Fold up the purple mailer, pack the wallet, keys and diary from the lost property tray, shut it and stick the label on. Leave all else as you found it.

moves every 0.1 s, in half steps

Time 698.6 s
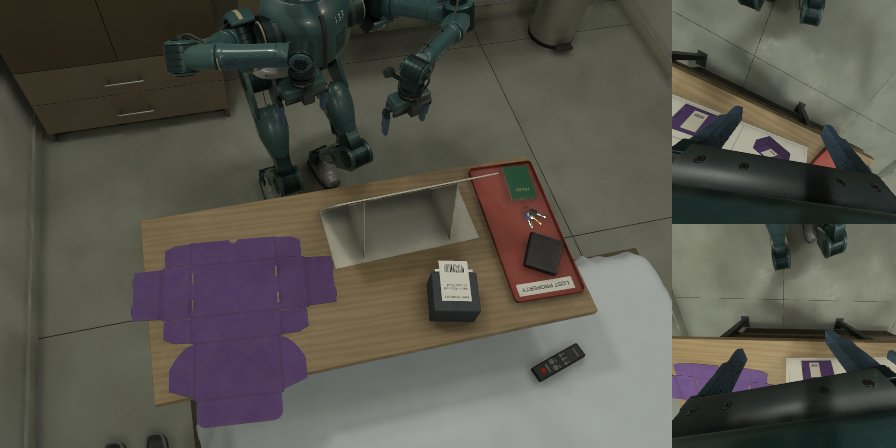C560 R489814519500600501589500545110e416772527 L561832525500600501589499545110e598788589

hold
hold
B500497499
B500494499
B501491499
B501488498
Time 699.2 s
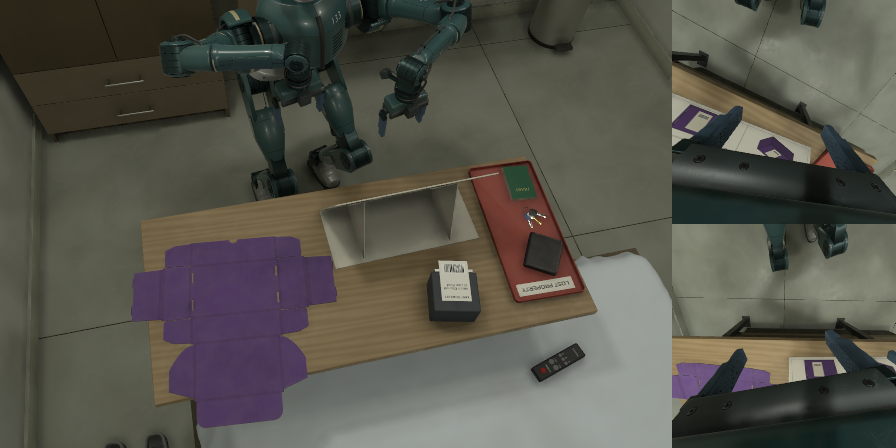C560 R486814517499600500589500545110e414772526 L558832523500600501589499545110e596788587

B501486497
B501483496
B502480496
B502478496
B502476496
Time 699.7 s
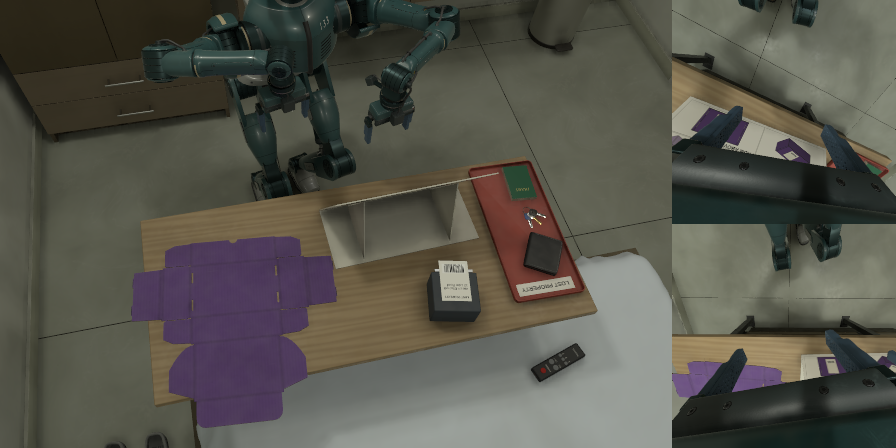C560 R475814512499600501590500544110e404772521 L547832517500600501590499544110e587788580

B502474495
B502472494
B502470494
B502468494
B502466494
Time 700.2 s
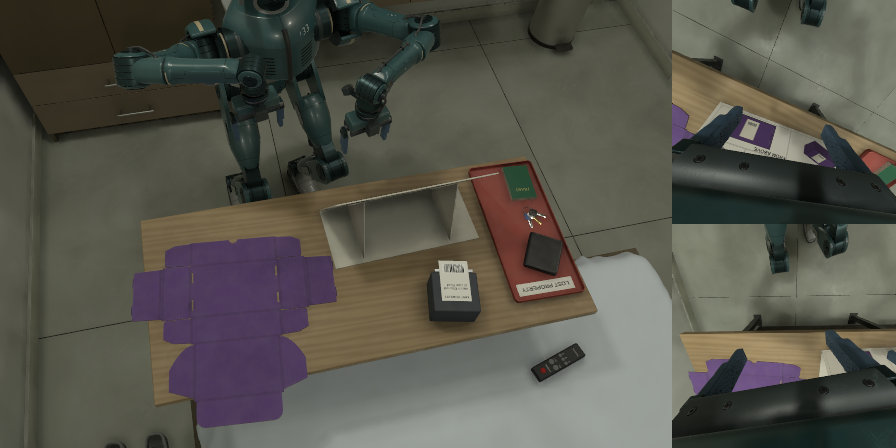C560 R459814504500600501591500542110e388772515 L530832507500600501591499542110e572788570

B502465493
B503464493
B503463493
B503462493
B502461493
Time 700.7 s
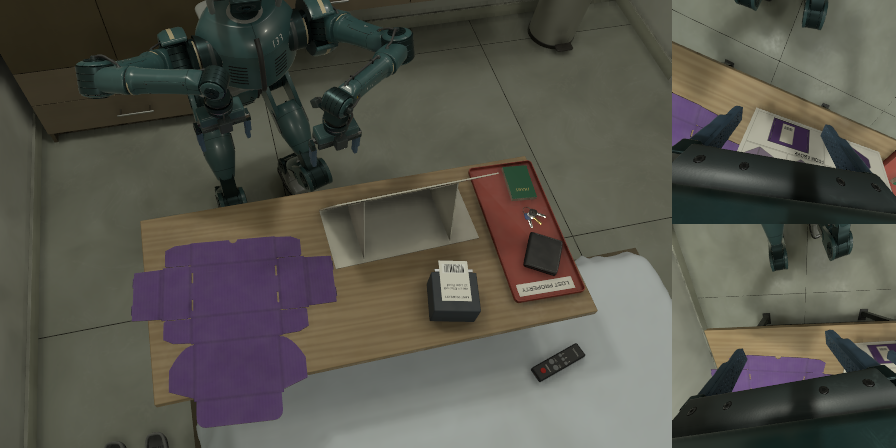C560 R437814494500600501592500539110e367772507 L509832495500600501592499539110e553788557

B502461492
B503462492
B503462493
B503462493
B503462493
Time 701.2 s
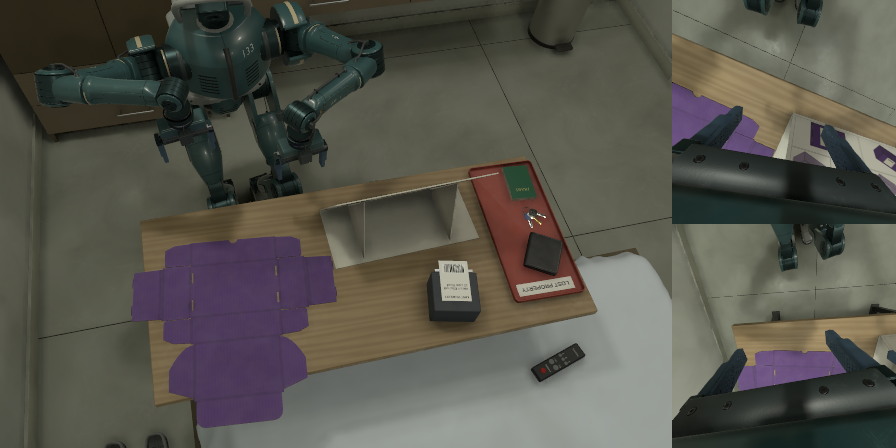C560 R415814485500600501593500536110e345772500 L487832484500600501593499536110e532788545

B503463493
B502463493
B502464493
B502466493
B502468494
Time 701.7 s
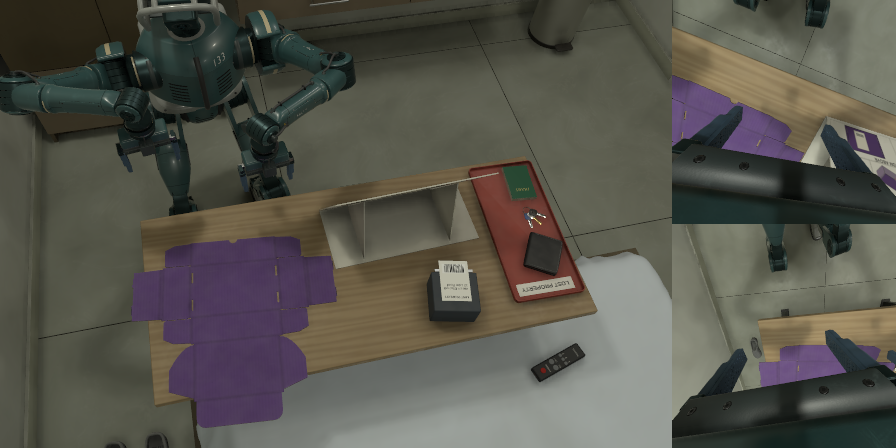C560 R394814476500600501594500534110e324772494 L466832474501600501594499534110e513788533

B502470494
B502472494
B502473495
B502475496
B502478496
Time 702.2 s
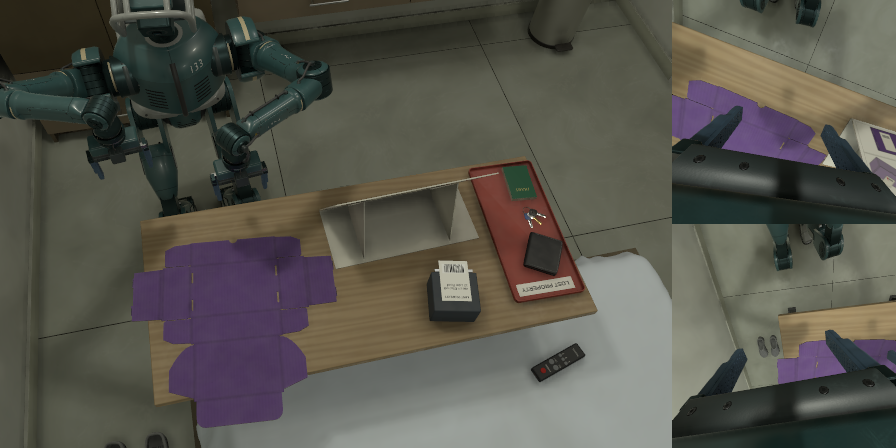C560 R378814471500600501595500532110e308772489 L450832467501600501595499532110e498788525

B502480496
B501483496
B501486497
B501488498
B501491499
